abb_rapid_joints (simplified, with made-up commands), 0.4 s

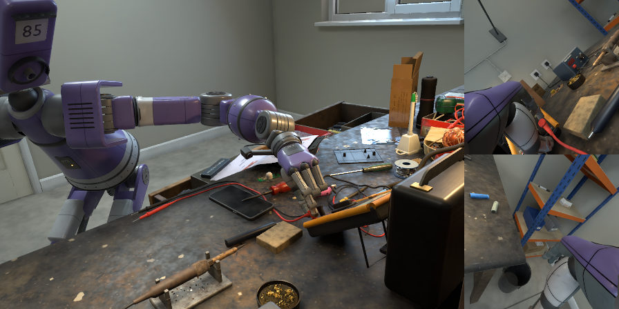R joints 138 21 -74 113 -114 104 -95, 521 16 104, 0 0 -100, 100 0 0, 96, tips 15 -12 123, 21 106 124, 4 106 125, -13 107 122. L joints -36 60 82 86 104 -25 -33, 392 734 47, 46 33 -82, -82 -21 -54, 19, tips 15 -23 125, 15 -71 125, 7 -43 74, -10 -40 67. Torso joints 190. Camera 1017 722 421, -91 -19 -37, -16 98 -9
T_ROB_R: MoveAbsJ [137.9,21.1,-74.5,112.9,-114.2,103.7,-94.9], v10, fine, tool0;
T_ROB_R: g_MoveTo 96.0;
T_ROB_R: Set_thumb [14.9,-12.0,123.1];
T_ROB_R: Set_index [21.1,105.6,124.2];
T_ROB_R: Set_middle [3.9,106.3,125.3];
T_ROB_R: Set_ring [-12.6,106.7,121.6];
T_ROB_L: MoveAbsJ [-36.2,60.4,82.0,85.9,103.8,-24.5,-32.7], v10, fine, tool0;
T_ROB_L: g_MoveTo 19.2;
T_ROB_L: Set_thumb [14.8,-22.9,124.6];
T_ROB_L: Set_index [15.4,-70.8,125.4];
T_ROB_L: Set_middle [6.6,-43.4,74.0];
T_ROB_L: Set_ring [-9.9,-39.9,66.6];
Set_torso [190.4];

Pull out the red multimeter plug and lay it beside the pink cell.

T_ROB_L: MoveAbsJ [-31.3,61.9,81.4,82.1,108.5,-31.2,-44.1], v50, fine, tool0;
T_ROB_L: g_MoveTo 10.8;
T_ROB_L: Set_thumb [14.8,-28.9,124.6];
T_ROB_L: Set_index [15.2,-65.4,125.3];
T_ROB_L: Set_middle [6.6,-43.4,74.1];
T_ROB_L: Set_ring [-10.0,-39.9,66.4];
